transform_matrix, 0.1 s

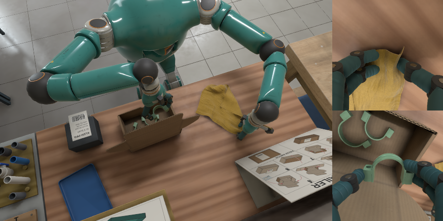R 448 -107 928, 17 8 -98, -44 90 0, 58, tips 0 -40 145, 12 28 146, -12 41 147. L 607 220 795, 0 0 -100, 64 -77 0, 22, tips 0 20 144, 12 -20 145, -12 -19 145. Base. Camera 715 -180 1646, -33 13 -93, 33 94 1
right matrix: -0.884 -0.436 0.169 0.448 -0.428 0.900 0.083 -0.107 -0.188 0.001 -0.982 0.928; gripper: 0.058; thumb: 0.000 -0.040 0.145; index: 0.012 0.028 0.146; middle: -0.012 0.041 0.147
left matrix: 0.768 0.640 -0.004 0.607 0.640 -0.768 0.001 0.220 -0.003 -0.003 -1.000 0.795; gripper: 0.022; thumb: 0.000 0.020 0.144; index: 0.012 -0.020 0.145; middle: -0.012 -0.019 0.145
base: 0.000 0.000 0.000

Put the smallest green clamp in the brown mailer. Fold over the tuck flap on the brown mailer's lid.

right matrix: -0.907 -0.380 0.180 0.476 -0.372 0.925 0.079 -0.114 -0.196 0.004 -0.981 0.905; gripper: 0.043; thumb: 0.000 -0.005 0.136; index: 0.012 0.011 0.141; middle: -0.012 0.013 0.141
left matrix: 0.770 0.639 -0.005 0.609 0.639 -0.770 -0.003 0.221 -0.006 -0.001 -1.000 0.781; gripper: 0.027; thumb: 0.000 0.023 0.146; index: 0.012 -0.021 0.147; middle: -0.012 -0.020 0.147
